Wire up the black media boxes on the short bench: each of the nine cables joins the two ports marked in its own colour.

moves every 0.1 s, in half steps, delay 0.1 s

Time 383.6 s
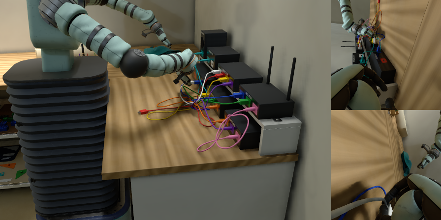C525 R520619576539587530455490589000t514531590i516544591m505537553e472568487 L504602672560579514478500598008t514475590i515446592m506463562e410536704

R472436570502482501500
R488442559503496499500t501506497
R514458519504522500500
R540472478506548502500t502508496i502493496
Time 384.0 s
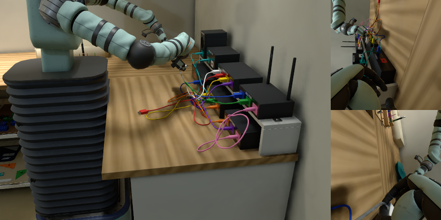C525 R515606590536587534446489583000t514530591i516544591m505537553e477563494 L504602672560579514478500598008t514475590i515446592m506463562e410536704

R553480458507558500500t501507497i501494497
R558484459508556498500
R557488470506538499500t501508496i498493496e503490495
R556492484503520499500t502510495i501491494e510490511
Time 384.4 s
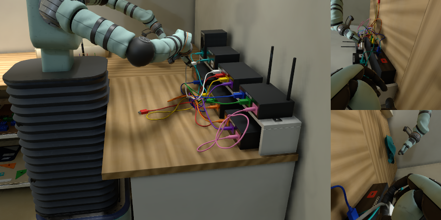C525 R526601583546586522481485597000t514531590i517544592m505537553e477559488 L504602672560579514478500598008t514475590i515446592m506463562e410536704

R546496491501510498500t502507497i500494496
R531498496t502507497i499494496
R514496497
R502496497
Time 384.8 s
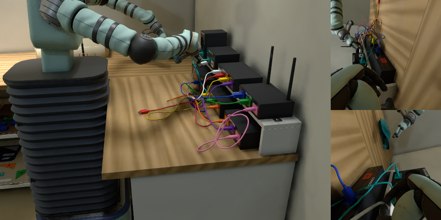C525 R537601581548585519491484598000t513531590i516544591m505537553e478558491 L504602672560579514478500598008t514475590i515446592m506463562e410536704

hold
hold
hold
hold
R499498497500506504500
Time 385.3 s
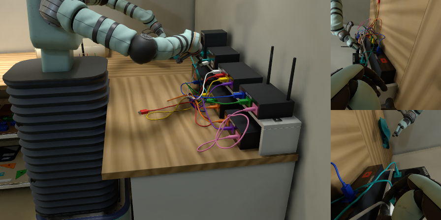C525 R537601581549585519491484598000t513531590i517544592m505537553e478558491 L504602672560579514478500598008t514475590i515446592m506463562e410536704

R501498498499512509500
R503498499500514512500
R504498498500514512500
R501498498501512510500
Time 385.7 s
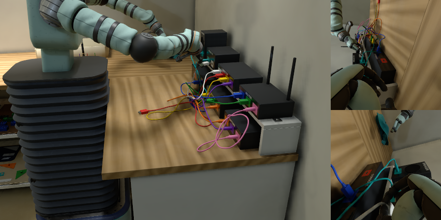C525 R538601581545588515499484599000t513531590i517544592m505537553e479557492 L504602672560579514478500598008t514475590i515446592m506463562e410536704

R500498500503508507500
R498498499501504503500
hold
R498496499
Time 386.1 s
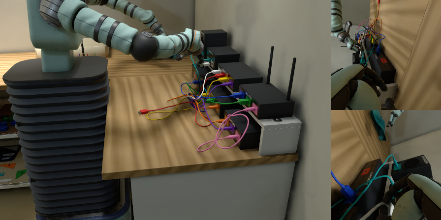C525 R538602581541590513506483598000t513531590i517544592m505537553e479557493 L504602672560579514478500598008t514475590i515446592m506463562e410536704

hold
hold
R499498497
hold
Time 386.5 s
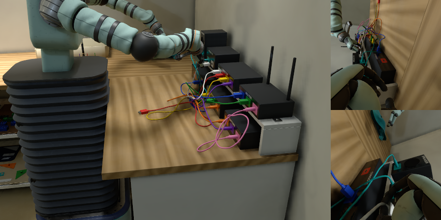C525 R539602581541590513506484598000t513531590i517544592m505537553e480557493 L504602672560579514478500598008t514475590i515446592m506463562e410536704

R499498497
R501496498
R503496499
R506496499
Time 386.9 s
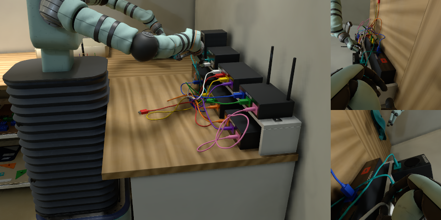C525 R539602581541590513506484598000t513531590i517544592m505537553e480557493 L504602672560579514478500598008t514475590i515446592m506463562e410536704

R507496500
R508496503
R511494502t502509496i501492496
R512496500t502511495i501491495
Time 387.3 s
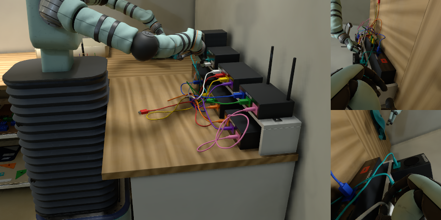C525 R540602581541590513506484598000t514531590i517543591m505537553e480557494 L504602672560579514478500598008t514475590i515446592m506463562e410536704

R510498499t502512494i502490494
R509498497t502513493i502489493
Rt502515492i502488492
hold
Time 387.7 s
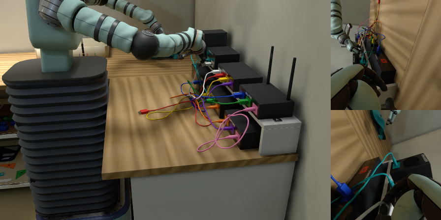C525 R541601582541590513505484599000t514531590i516543591m505537553e480557495 L504602672560579514478500598008t514475590i515446592m506463562e410536704

hold
R511498498
R514500497
R517500496
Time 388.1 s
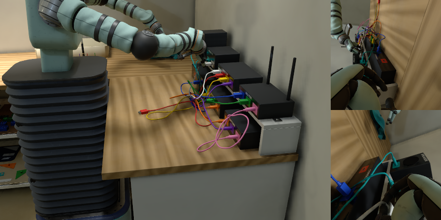C525 R541601582541590513505484598000t514531590i517543590m505537553e480557496 L504602672560579514478500598008t514475590i515446592m506463562e410536704

R518498497
hold
R510496495
R508496495
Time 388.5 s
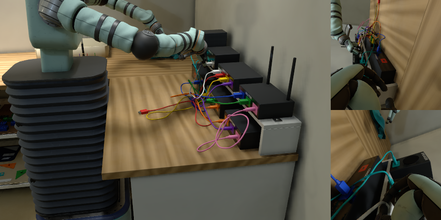C525 R542602582541590513505484599000t515531589i517542590m505537553e481557497 L504602672560579514478500598008t514475590i515446592m506463562e410537704

R502496497
hold
hold
hold
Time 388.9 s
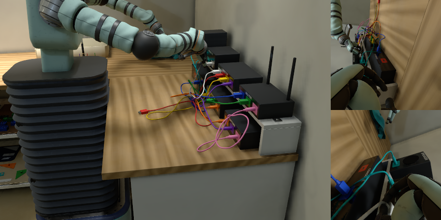C525 R542602582541590513506484598000t515531590i517543590m505537553e480557496 L504602672560579514478500598008t514475590i515446592m506463562e410536704

Rt502514493
Rt502510496i501493496m500500502
Rt500501499i499503500m500499506
Rt500495500i498510501m500499507
R505498496t500494501i498511502m500500504
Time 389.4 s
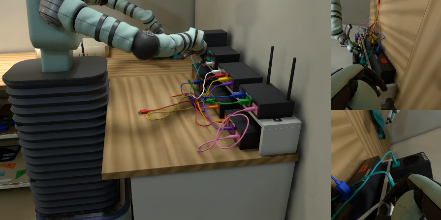C525 R542602582541590513506484598000t514530590i516543590m505537555e480557496 L504602672560579514478500598008t514475590i515446592m506463562e410536704

Rt500494501i498512502m500500502
Rt500497501i498512504m500500502
Ri498513504
Rt500501500i497512504m500500502
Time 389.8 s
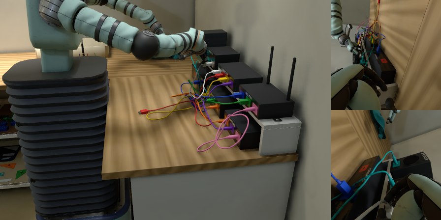C525 R542602582541590513505484598006t514524591i516550589m505536560e480557496 L504602672560579514478500598008t514475590i515446592m506463562e410536704

hold
R497494498i500499501
R480474494i501494499
R460456496i501494499
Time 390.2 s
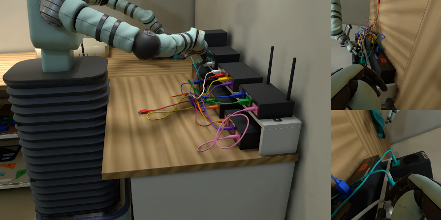C525 R543602582541590513506484598011t515525591i514560593m505536562e481556496 L504602672560579514478500598008t514475590i515446592m506463562e410536704

R436458504498492506500
R425476516495482511500
R452516531493472515500
R487556539492470516500i500499500
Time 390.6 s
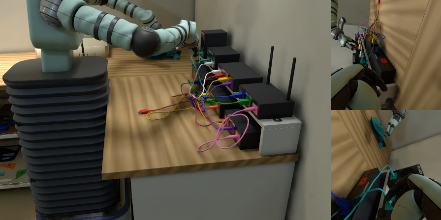C525 R530594583537592513500486599008t514525591i515555592m505536562e481552491 L504602672560579514478500598008t514475590i515446592m506463562e410536704

R500574529495480511500
R501576510498492503500
R497562498
R496540495
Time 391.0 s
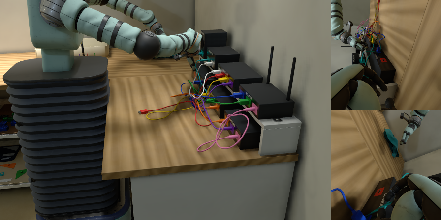C525 R529610589527595514486489598007t514525591i515554592m505536562e480559501 L504602672560579514478500598008t514475590i515446592m506463562e410536704

R497518498
hold
R498498499
hold
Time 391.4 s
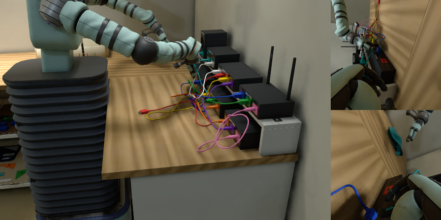C525 R529616589528595514486489598007t514525591i515554592m505536562e479563503 L504602672560579514478500598008t514475590i515446592m506463562e410536704

R498500496
R498514496
R497528498
R496530500
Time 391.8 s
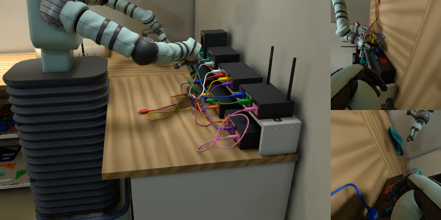C525 R529617589528595514486490598007t514525591i515554592m505536562e479564503 L504602672560579514478500598008t514475590i515446592m506463562e410536704

R498526499
R498520499
R497514498
hold
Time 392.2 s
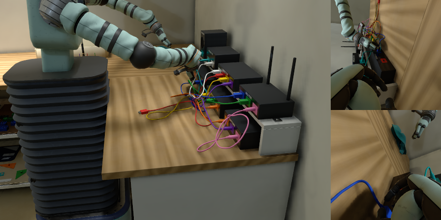C525 R529624589528595514486489598007t514525591i515554592m505536562e477567506 L504602672560579514478500598008t514475590i515446592m506463562e410536704

hold
hold
Rt501504500i501495500
hold
Rt500503500i500495500
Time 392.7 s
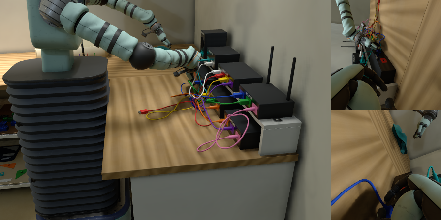C525 R528625589528595514486490599006t514526591i515553592m505536562e477568506 L504602672560579514478500598008t514475590i515446592m506463562e410536704

Rt500498500i501495500
Rt500497500i501495500
Ri501495500
Ri500495499
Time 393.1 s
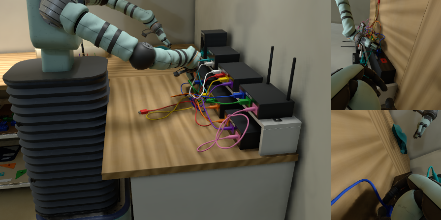C525 R528625589528595514486489599002t515527591i516546592m505536562e477568506 L504602672560579514478500598008t514475590i515446592m506463562e410536704

Ri500495499
Rt500503499i500498499
Rt500508497i501494496m500500499
Rt501513495i502490493m500500497
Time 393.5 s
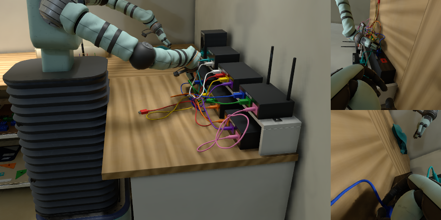C525 R528625589528595514486490599000t515527590i516543592m505536562e477568506 L504602672560579514478500598008t514475590i515446592m506463562e410536704

hold
Rm500500497
Rt501510495i502490493m500500497
hold
R501496498t501511495i502489493m500500497
